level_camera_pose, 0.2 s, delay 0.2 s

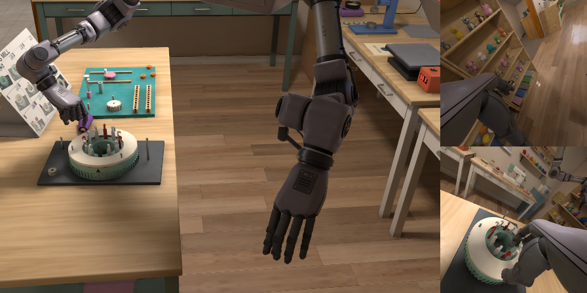R -453 797 1339, 6 100 -2, 94 -6 -33, 29, tips 15 16 124, 23 76 126, 5 45 69, -11 40 62, -27 39 56. L 141 620 659, 0 100 0, 51 0 86, 96, tips 15 12 123, 26 -105 124, 5 -106 125, -16 -106 122, -40 -102 103. Base. Camera 947, 2 55 84, 100 -3 0
R387699585506600498594494467029t500500500i500500500m500500500r500500500l500500500 L535655415500600500551500586096t500500500i500500500m500500500r500500500l500500500 B500500500

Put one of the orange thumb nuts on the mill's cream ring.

R387698585506600498594493467029t501500500m500499504r500501503l500499503
